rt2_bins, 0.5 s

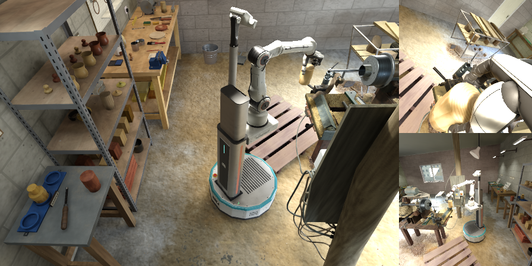R 554 25 358, 6 0 -100, 98 16 6, 80, tips 21 14 177, 34 116 178, 8 115 178, -14 61 80, -31 59 72. Base. Camera -950 -909 1387, 34 60 -72, 84 -54 -5

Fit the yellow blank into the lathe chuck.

0 139 116 128 132 79 107 133 130 128 128 128 128 128 128 128 128 128 128 128 128 128 128 128 128 128
